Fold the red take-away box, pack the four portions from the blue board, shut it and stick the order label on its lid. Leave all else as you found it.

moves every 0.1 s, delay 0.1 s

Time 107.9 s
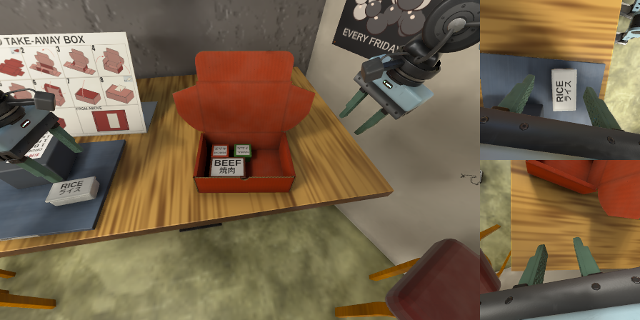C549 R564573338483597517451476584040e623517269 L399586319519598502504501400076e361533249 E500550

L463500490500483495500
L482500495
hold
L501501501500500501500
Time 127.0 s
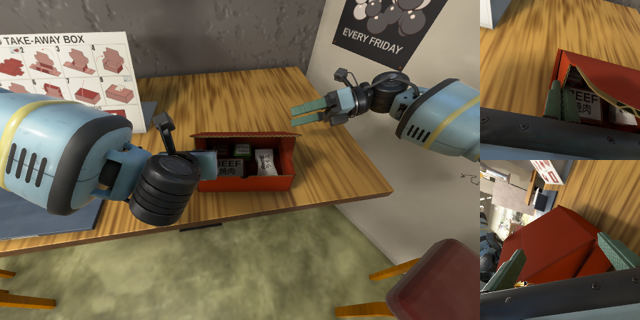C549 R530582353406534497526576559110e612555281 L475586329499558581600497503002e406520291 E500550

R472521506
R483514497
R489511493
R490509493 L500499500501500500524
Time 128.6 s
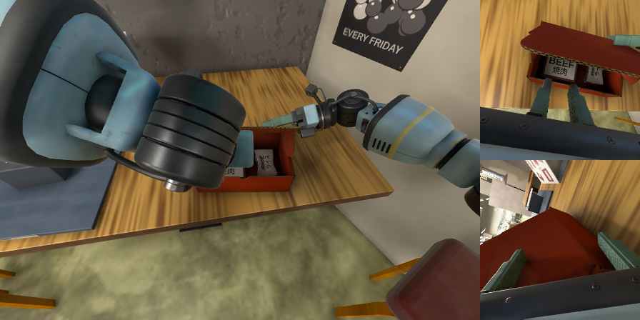C549 R517592353406534498526576559110e603561285 L492569312499582557600500502026e416507289 E500550

L539472500490500500500
L538471506492500500500e533490499
L536476516491500500500e533495500
L533483523491500500500
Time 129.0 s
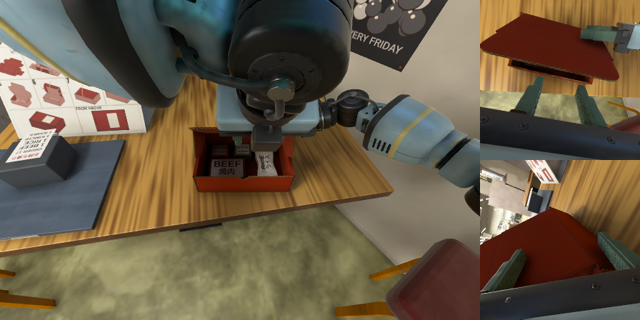C549 R517592353406534498527576559110e604561285 L509557313499590544600500502050e431502290 E500550

L520492518494500499500
hold
hold
hold
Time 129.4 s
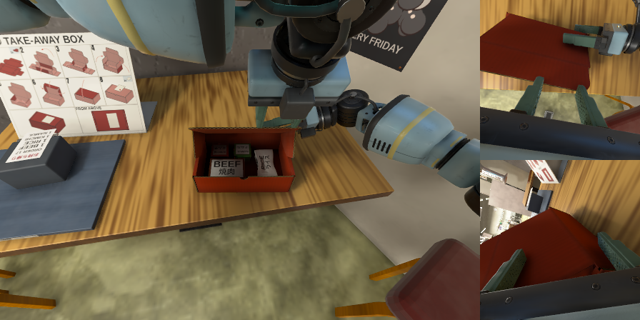C549 R517592353406534498527576559110e603561285 L516554318500593537600500501050e440504290 E500550

L498505500501500500500
L497509500
L497511497502500500500
L499511494504501500500
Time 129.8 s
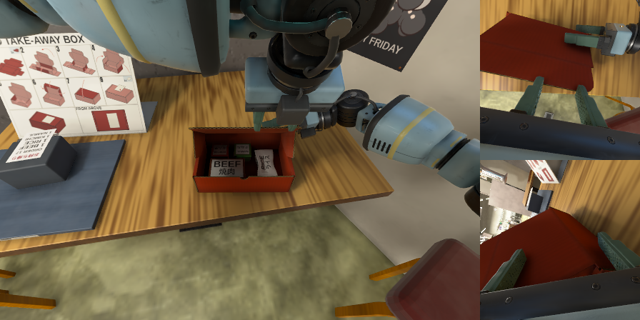C549 R517592353406534498526576559110e604561285 L515556318500592538600499501050e439504291 E500550

L499512494504500501500
L499512494503500501500
L499512494503500500500
L499512494504500500500
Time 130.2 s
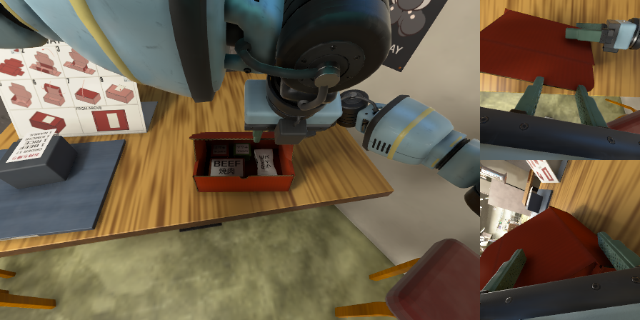C549 R517592352406534498527576559110e603561286 L515561315500590543600500501050e438505291 E500550

L499513495504499501500
L500513495504500501500
R499500499502500500500 L500513495504500500500
R498501496504499500500 L500513495505500500500
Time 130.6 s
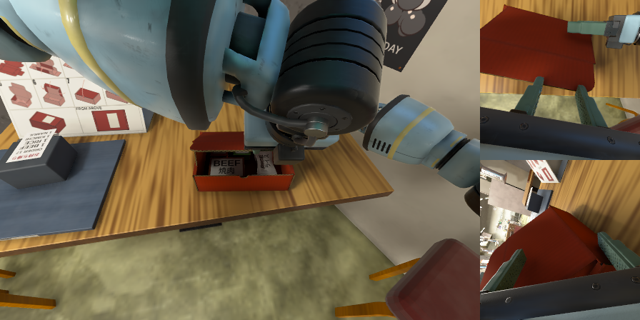C549 R517592353406534498527576560110e603561286 L515565312500587549600500501050e439505291 E500550

R499501495504499500500 L500517496506500500500
R499500495504499500500 L500520497507500500500e509502500
R499500495503498500500e503498499 L500522499507500500500
R499500495503498501500e502498500 L500523502507500500500
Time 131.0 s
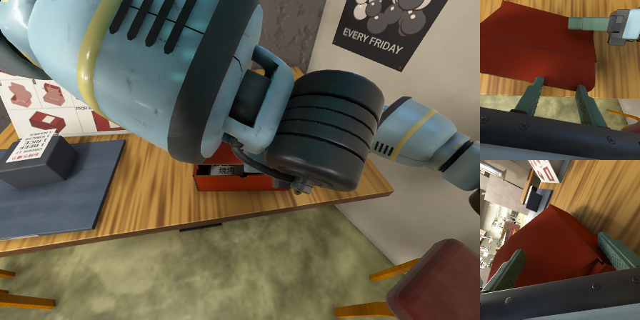C549 R517592352406535500526571566110e605562285 L515572309500583556600500501050e442505291 E500550

R498499496 L500523506507499500500
L500523510507499500500
L499521515
L499519517
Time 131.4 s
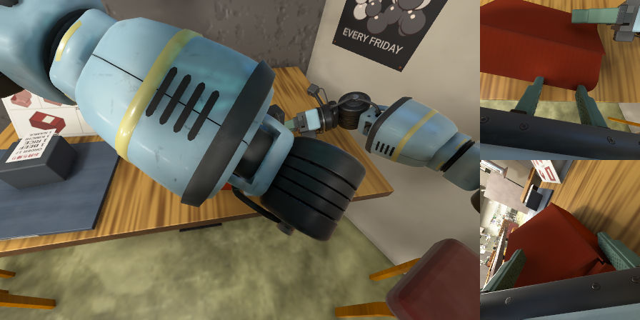C549 R518593351406534500525569568110e605561284 L515581310500578563600500500050e446508292 E500550

L500516518499499500500
R498499497499500500500 L500513519496499500500
R498499497500499500500 L500511520490500500500
R498499497501499500500 L500508519487500500500
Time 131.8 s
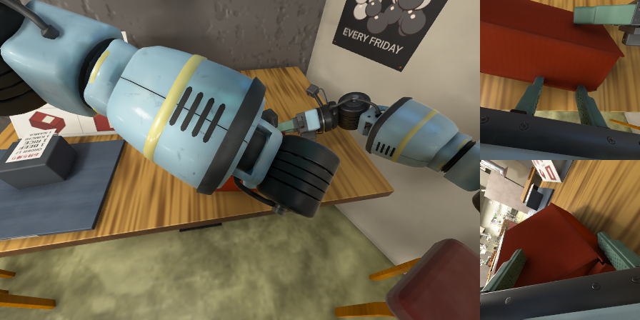C549 R517592351406534499525569568110e606561284 L515587317499581559600500501050e445514294 E500550

L500504513491500500500
hold
R500500498500500500500
hold
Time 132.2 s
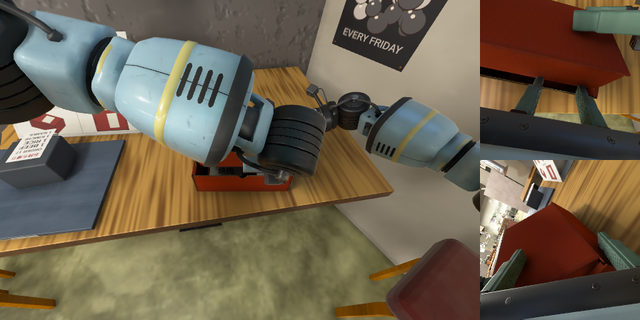C549 R517592350406534499524568569110e606561284 L515589321500587550600500500050e442517295 E500550

R499501499501499500500 L499501502500499500500
R499501499504498500500 L498505503496500500500
R499503498508498500500 L497509503493500500500
R499504497510497500500 L498510502491500500500e497507502
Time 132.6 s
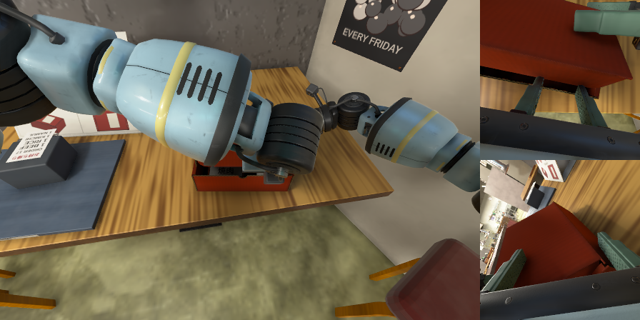C549 R517592350406534499523565572110e606562284 L515590321500589546600500500050e442518296 E500550

R501504496511496499500 L499509500491500500500e497507502
R502504496511496499500 L500508499491500500500e499508502
R502505497510497499500 L500506497491500500500e498505501
R501505498506498500500 L500503492e499503501
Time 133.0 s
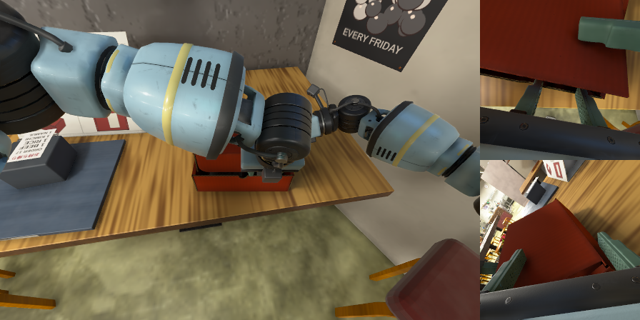C549 R517593349406534499519553583110e607563283 L514594320500594534600500500050e440521297 E500550

R501502499503499500500 L497496489e495498500
R501502499505498500500 L485486488499499500500e483490498
R501505498507497499500 L472478487497499500500e471483495
R502505498509497499500 L467471488496500500500
